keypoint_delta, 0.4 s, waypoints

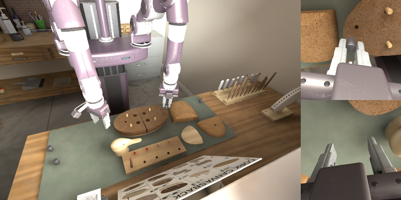R -214 523 428, 0 100 0, 89 0 -46, 60. L 111 520 568, 1 100 0, -100 1 5, 19. Base. Camera 644, 3 65 76, 100 -4 0

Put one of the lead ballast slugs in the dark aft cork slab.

R500500500 L399496487518500505478500495 B500500500
